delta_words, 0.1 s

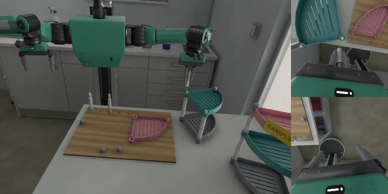R -493 396 882, 0 100 0, -100 0 -9, 110. L 229 403 862, -1 100 -1, -100 -1 5, 17. Base. Camera 631, 3 52 86, 100 -5 0

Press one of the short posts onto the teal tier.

R right 0 L right 50 up 17 away 2 tipaway 0 close 17 B500500500
